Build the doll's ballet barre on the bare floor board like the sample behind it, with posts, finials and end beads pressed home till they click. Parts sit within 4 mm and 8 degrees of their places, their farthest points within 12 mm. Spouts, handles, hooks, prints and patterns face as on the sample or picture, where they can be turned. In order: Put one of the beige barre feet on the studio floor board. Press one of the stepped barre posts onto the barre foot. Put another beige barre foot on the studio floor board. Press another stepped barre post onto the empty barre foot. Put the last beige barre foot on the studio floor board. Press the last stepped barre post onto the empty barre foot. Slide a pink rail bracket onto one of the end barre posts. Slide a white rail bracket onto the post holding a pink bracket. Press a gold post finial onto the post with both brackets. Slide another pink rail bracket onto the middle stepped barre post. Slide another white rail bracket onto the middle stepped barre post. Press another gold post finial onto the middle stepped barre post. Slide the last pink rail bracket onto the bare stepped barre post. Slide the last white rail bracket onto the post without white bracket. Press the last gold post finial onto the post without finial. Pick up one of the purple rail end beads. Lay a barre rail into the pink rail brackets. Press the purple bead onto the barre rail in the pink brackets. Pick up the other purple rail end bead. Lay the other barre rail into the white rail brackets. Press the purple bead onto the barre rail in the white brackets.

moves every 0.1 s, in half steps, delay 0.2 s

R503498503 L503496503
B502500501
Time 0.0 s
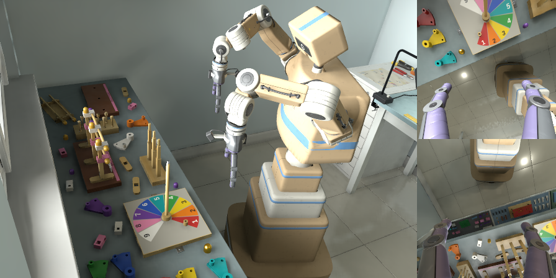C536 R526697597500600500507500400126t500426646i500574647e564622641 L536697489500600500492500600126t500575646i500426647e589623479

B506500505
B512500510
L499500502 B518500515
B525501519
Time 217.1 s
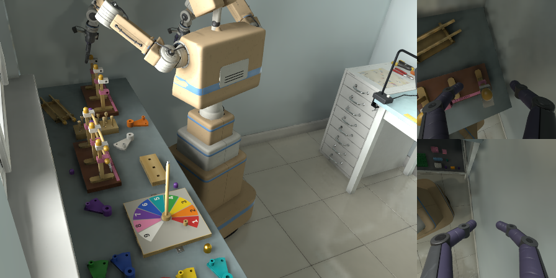C536 R475716768475593527471466589035t500473646i500525646e535627772 L365708707474596514480481596088t500553646i500448647e411636650

L482518493517468488500
L485520493517470488500
L486520491517470488500
L489518491516470487500
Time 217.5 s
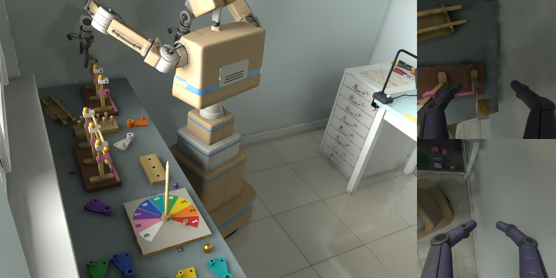C536 R475716768475593527471466589035t500473646i500525646e535627772 L361713705478596520457472586090t500553646i500447647e407641646

L491518492516470487500
L492518491514468486500
L495520491514470486500
L498520490514470486500
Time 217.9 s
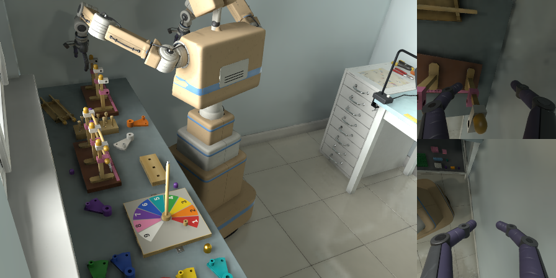C536 R475716768475593527471466589035t500473646i500525646e535627772 L358718704482595527436468570090t500553646i500447647e404646642

L499518489515470484500
L500518490514470483500
L503520490514470483500
L506520489512470482500
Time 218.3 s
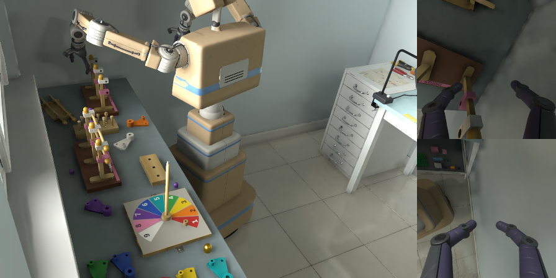C536 R475716768475593527471466589035t500473646i500525646e535627772 L356723702487593534416471547090t500553646i500447647e402653636

L507520485512470482500
L509518486512472482500
L513518487512472482500
L516520487511470480500
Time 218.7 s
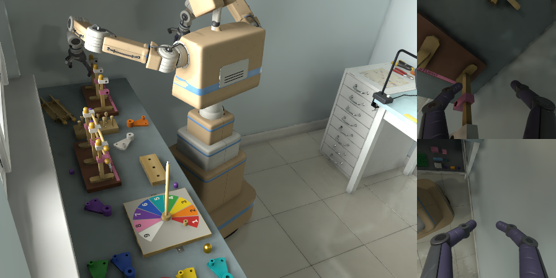C536 R475716768475593527471466589035t500473646i500525646e535627772 L357728700490591539406479527090t500553646i500447647e401657632

L515520484511470480500
L517518485510472478500
L520518485510472478500
L519520487510472478500
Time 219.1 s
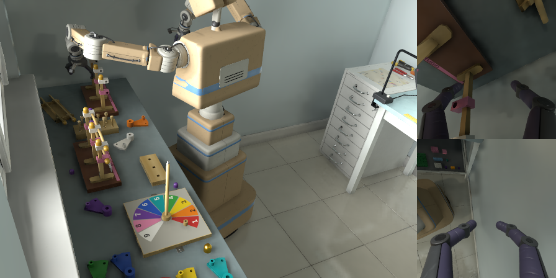C536 R475716768475593527471466589035t500473646i500525646e535627772 L359732697494589545400491504090t500553646i500447647e400662625

L519522487510474478500
L517522488509474476500
L518522491508474478500
L518524494507472475500
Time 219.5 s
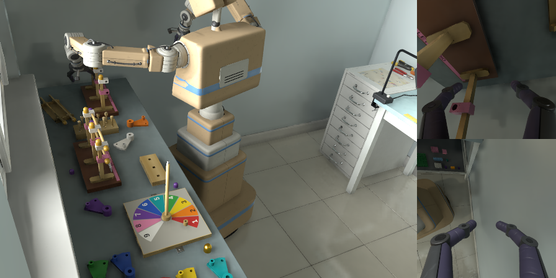C536 R475716768475593527471466589035t500473646i500525646e535627772 L362738695499586551402509483090t500553646i500447647e401667619

L517526498507474475500
L511526509507480482500
L506522515503488490500
L504512511
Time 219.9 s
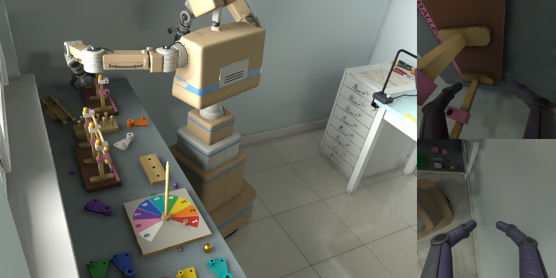C536 R475716768475593527471466589035t500473646i500525646e535627772 L366744694504583556411529464090t500553646i500447647e401672616

L503502505501498498500e497496510
L503496500
hold
hold
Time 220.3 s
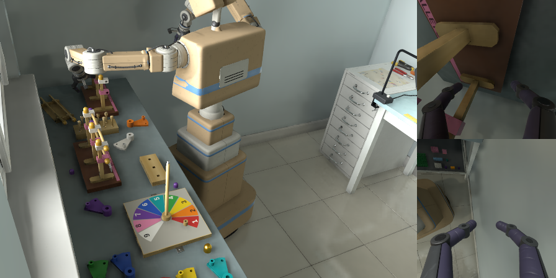C536 R475716768475593527471466589035t500473646i500525646e535627772 L366747696505582557414532461090t500553646i500447647e401673617

hold
L497506510
L492514522
L493518528
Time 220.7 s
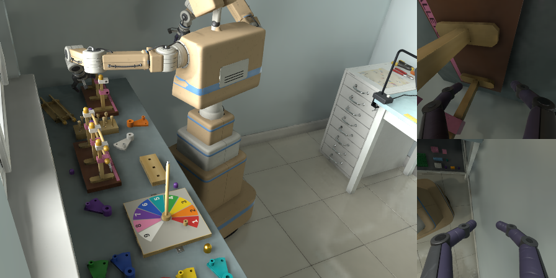C536 R475716768475593527471466589035t500473646i500525646e535627772 L365747696505582557414533461090t500553646i500447647e401673618

L496516527
L497514523
L499508517
L501502508
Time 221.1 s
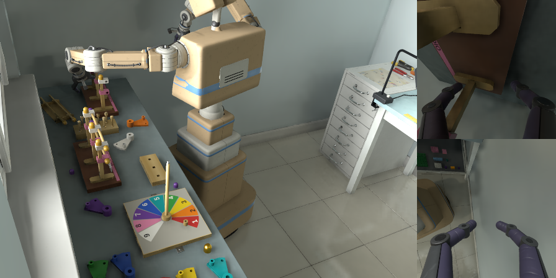C536 R475716768475593527471466589035t500473646i500525646e535627772 L364751702505582557414533461090t500553646i500447647e400674624

hold
hold
Lt500494500i500506500
Li500510500
Lt500495500i500505500
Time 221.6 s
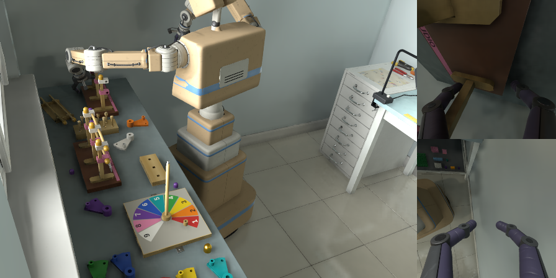C536 R475716768475593527471466589035t500473646i500525646e535627772 L363752703505582557414533461090t500553646i500447647e400675626

Li500499500
hold
Lt500499500i500499500
Lt500498500
Lt500497500
Lt500497500
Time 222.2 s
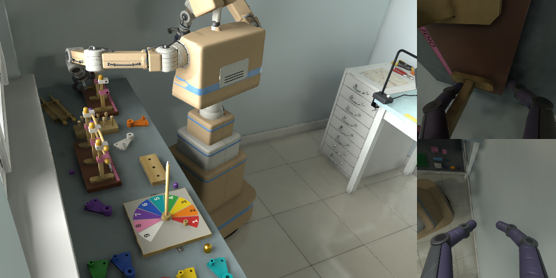C536 R475716768475593527471466589035t500473646i500525646e535627772 L363752703505582557414533461080t500546646i500450647e400675626

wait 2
Lt500503500i500501500
Lt500493500i500516500
Lt500479497i500536495
Lt500465491i500553484
Li500551484
Lt500470493i500546487
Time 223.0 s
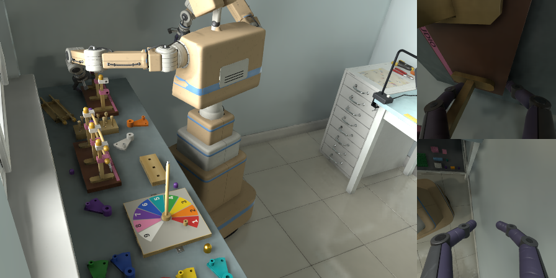C536 R475716768475593527471466589035t500473646i500525646e535627772 L364752703505582557414532461072t500542646i500454647e400675626

Lt500503501i500503500
hold
Lt500503500i500504499
Li500506499
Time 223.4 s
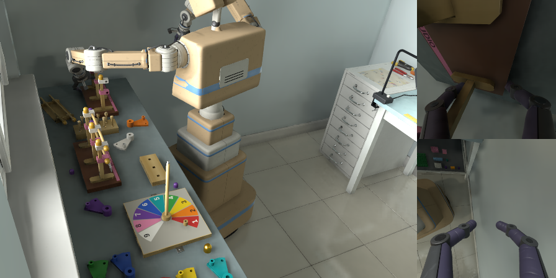C536 R475716768475593527471466589035t500473646i500525646e535627772 L363752703504582557414532461073t500543646i500454647e400675626

hold
L504496501500502500500i500506500
L507496501500504500500i500506500
L510496503500508500500t500498500i500506500
